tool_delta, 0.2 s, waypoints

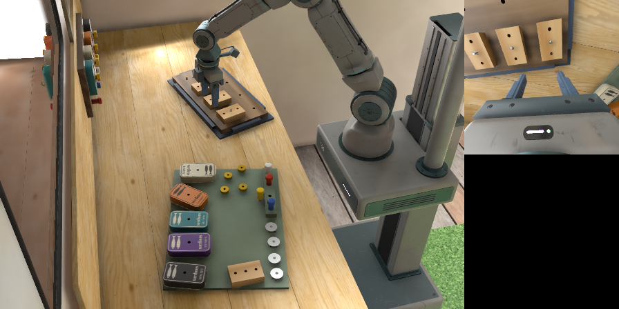R -80 1065 1488, 0 100 0, 47 0 -88, 64. Base. Camera 1174, -1 66 75, 100 1 0

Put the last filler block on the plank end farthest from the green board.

R465603500500499506500 B500500499
